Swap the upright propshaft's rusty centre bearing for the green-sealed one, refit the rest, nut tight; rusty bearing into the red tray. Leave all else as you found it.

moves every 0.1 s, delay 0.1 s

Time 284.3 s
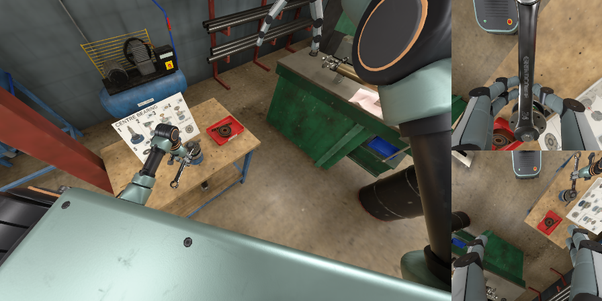C558 R537547366500600500403500523126t500425646i512574647m488574647e546515292 L440676341504600499403505525019t500517644i512481646m488481647e417626265

L491498503500506501500
L491498503501506501500
L491498503501506501500
L491498503501505501500
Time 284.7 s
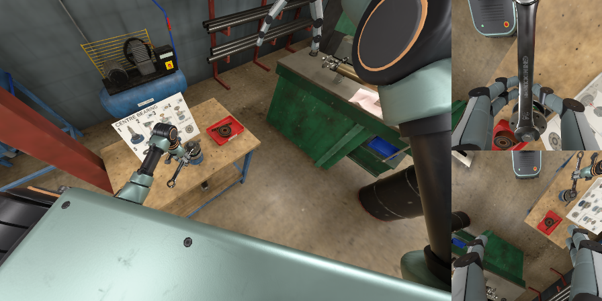C558 R537547366500600500403500523126t500425646i512574647m488574647e546515292 L438676342504600498406504533019t500517644i512481646m488481647e416626266

L491498504501505501500
L492498504501505501500
L492498504501504501500
hold
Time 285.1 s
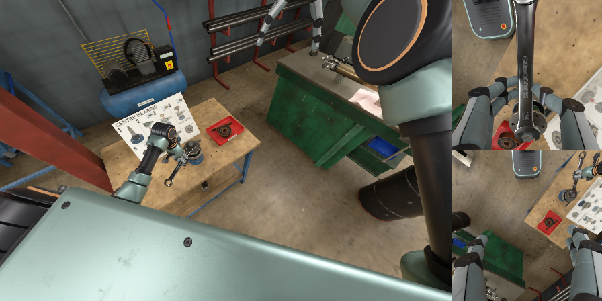C558 R537547366500600500403500523126t500425646i512574647m488574647e546515292 L436676342504600498408504539019t500516644i512480646m488481647e414625267

hold
hold
L498498501501499501500
L500498499501496500500
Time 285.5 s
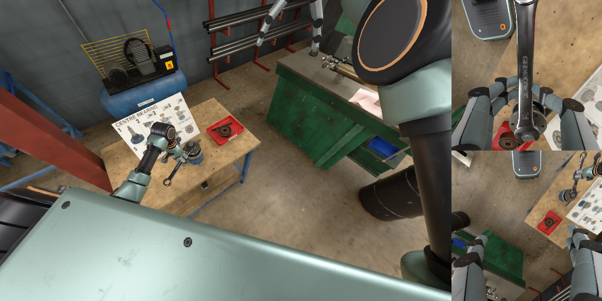C558 R537547366500600500403500523126t500425646i512574647m488574647e546515292 L435676343504600498408504540019t500516644i512480646m488481647e414625267

L502498498501494500500
L503498497500495500500
L503497497500497501500
hold
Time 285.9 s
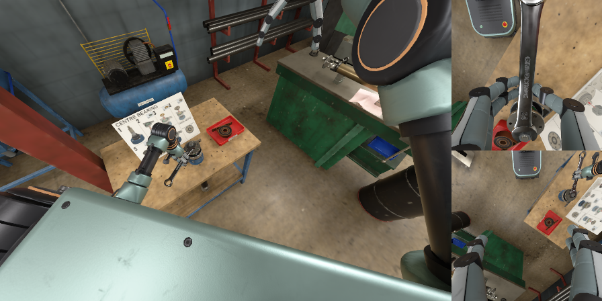C558 R537547366500600500403500523126t500425646i512574647m488574647e547515291 L437676342504600498406504533019t500517644i512481646m488481646e416625265

hold
L501498498
hold
hold
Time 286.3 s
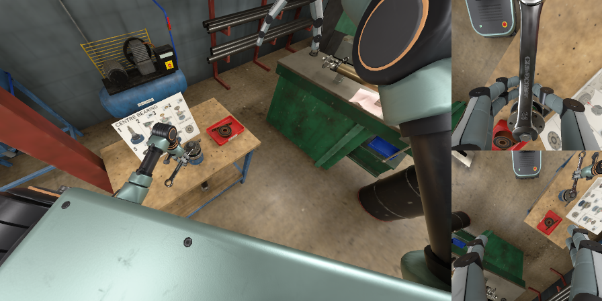C558 R537547366500600500403500523126t500425646i512574647m488574647e546515291 L437676342503600499406503533019t500517644i512482646m488481646e416626265

L500498496
L500498493
L500498489
L500498484
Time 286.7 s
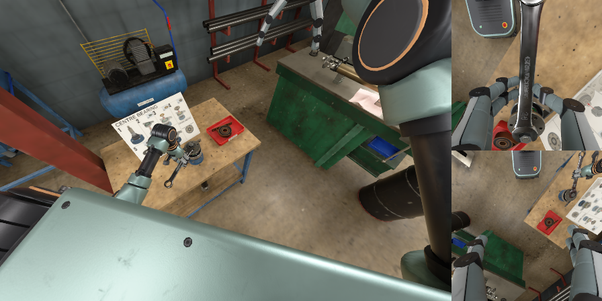C558 R537547366500600500403500523126t500425646i512574647m488574647e546515291 L437676340503600499406503533019t500517644i512482646m488481646e415626264

L496499481500499500500
L491500480500497500500
L481504482500493500500
L470509484500489500500
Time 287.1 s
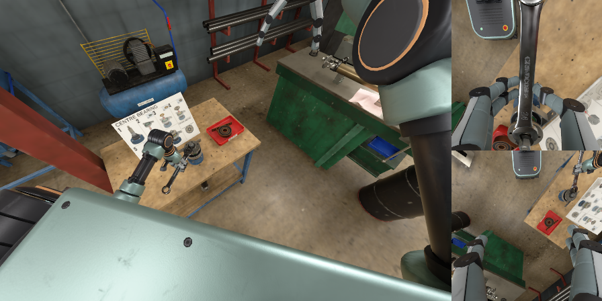C558 R537547366500600500403500523126t500425646i512574647m488574647e546515291 L434677333503600499405503530019t500517644i512482646m488481646e410625258

L457513486500485500500
L449515488500483500500
L445516489501481500500
L445516489501481500500
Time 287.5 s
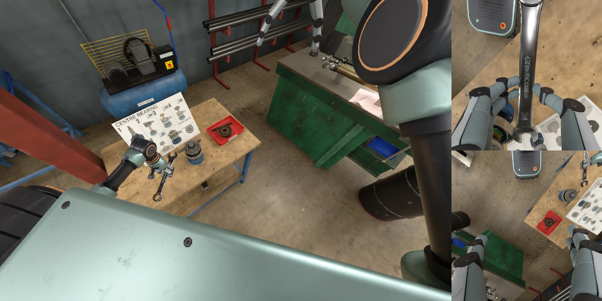C558 R537547366500600500403500523126t500425646i512574647m488574647e547515291 L415684327503600499400503507019t500517644i512482646m488481646e392615252

L443517488500480500500
L444516488500480500500
L444516488500481500500
L444517489501481500500
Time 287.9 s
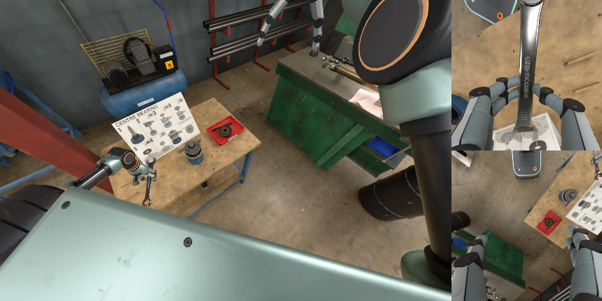C558 R537547366500600500403500523126t500425646i512574647m488574647e547515292 L390692322504600500403504478019t500517644i512482646m488481646e378601250

L444517489501480500500
L447516489500481500500
L452516490500484501500
L460516491500486501500
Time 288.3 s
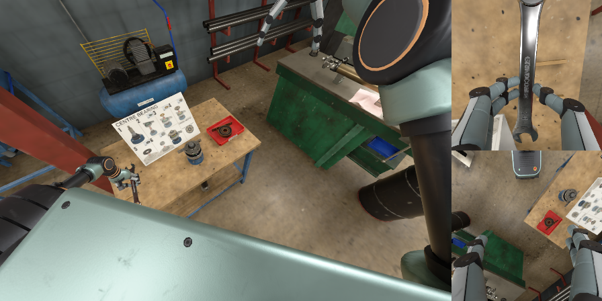C558 R537547366500600500403500523126t500425646i512574647m488574647e547515292 L366700318504600501413504451019t500517644i512482646m488482646e375596251

L474515494500491501500
L487514496501495501500
L495512498501498501500
L500510498
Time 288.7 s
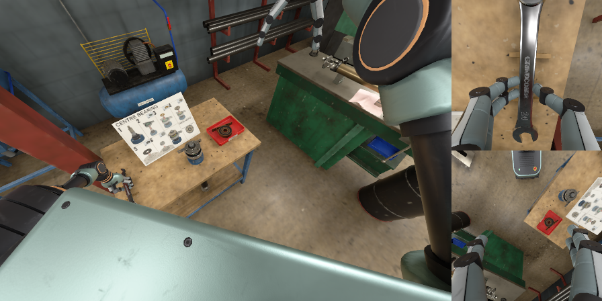C558 R538547366500600500403500523126t500425646i512574647m488574647e547515291 L356708316503600502420504441019t500517644i512482646m488481646e379601254

L501506499500500500500
L501503498
hold
hold
